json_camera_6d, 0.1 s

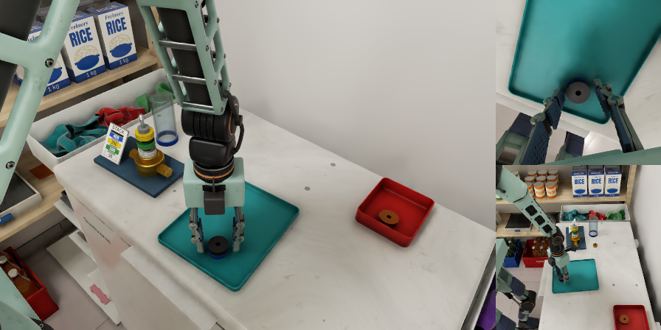R -57 143 696, -2 76 65, 100 -2 5, 54. Base. Camera 605, 3 -75 -66
{"arm": {"position": [-0.057, 0.143, 0.696], "rotation": [-0.052, -0.652, 0.757, 0.998, -0.020, 0.051], "gripper": 0.054}, "base": [0.000, 0.000, 0.000]}

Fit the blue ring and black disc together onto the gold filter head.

{"arm": {"position": [-0.057, 0.151, 0.703], "rotation": [-0.053, -0.653, 0.756, 0.998, -0.023, 0.050], "gripper": 0.054}, "base": [0.000, 0.000, 0.000]}
